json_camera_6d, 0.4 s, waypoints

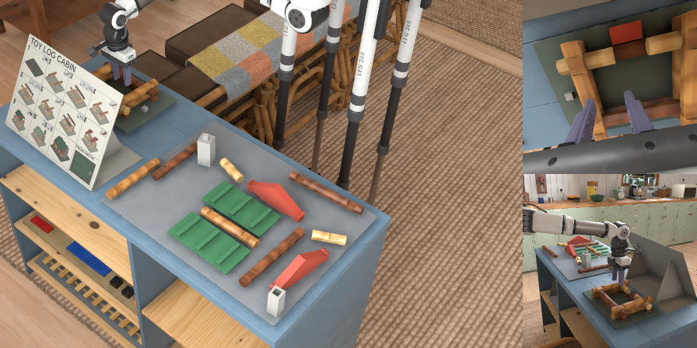R -440 -302 2075, -4 72 70, -78 -46 43, 40. Base. Camera 1360, 5 -71 -70
{"arm": {"position": [-0.440, -0.302, 2.075], "rotation": [-0.629, 0.523, -0.575, -0.777, -0.460, 0.430], "gripper": 0.040}, "base": [0.000, 0.000, 0.000]}

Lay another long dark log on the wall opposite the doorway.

{"arm": {"position": [-0.310, -0.232, 2.023], "rotation": [-0.629, 0.524, -0.574, -0.777, -0.456, 0.435], "gripper": 0.040}, "base": [0.000, 0.000, 0.000]}
